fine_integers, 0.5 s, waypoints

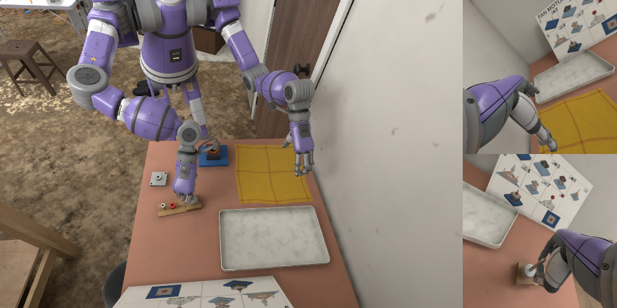R 610 -145 874, 0 0 -100, 82 -57 0, 0, tips 17 35 106, 19 53 108, 6 44 69, -10 40 61. L 659 200 961, 0 0 -100, -99 17 0, 96, tips 15 12 123, 21 -106 124, 4 -106 125, -13 -107 122. Base. Camera 960 -206 1564, -52 30 -80, 43 90 6
60976,-14490,87440,27785,14637,43,0,1725,3514,10585,1890,5323,10777,645,4371,6878,-1008,4036,6098,65878,20020,96137,-20219,24015,34,9600,1503,1202,12308,2109,-10569,12422,399,-10623,12529,-1254,-10690,12155,0,0,0

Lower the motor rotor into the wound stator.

60922,-14475,89811,27789,14643,38,0,1812,4213,10298,2011,4725,10371,646,4374,6532,-1009,4149,5734,65877,20022,96130,-20219,24014,32,9600,1503,1200,12308,2110,-10567,12423,399,-10621,12530,-1255,-10690,12154,-3,-12,-2
